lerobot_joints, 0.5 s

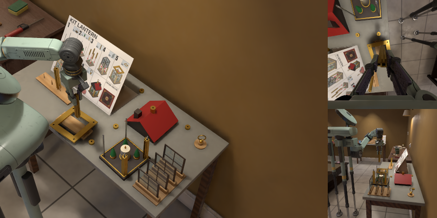R joints -75 115 52 129 47 100 40, 500 -12 268, 0 1 -100, -96 28 0, 19. Torso joints 618. Base. Camera -303 -812 1504, 59 30 -75, 54 -84 8
{"j1.pos": -74.6, "j2.pos": 115.3, "j3.pos": 52.1, "j4.pos": 128.7, "j5.pos": 46.8, "j6.pos": 100.1, "j7.pos": 39.8, "grip.pos": 16, "t1.pos": 618.2, "forward.pos": 0.0, "left.pos": 0.0, "turn_left.pos": 0.0}

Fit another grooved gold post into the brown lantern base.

{"j1.pos": -46.6, "j2.pos": 117.9, "j3.pos": 51.7, "j4.pos": 121.3, "j5.pos": 45.6, "j6.pos": 103.1, "j7.pos": 12.1, "grip.pos": 8, "t1.pos": 617.5, "forward.pos": 0.0, "left.pos": 0.0, "turn_left.pos": 0.0}
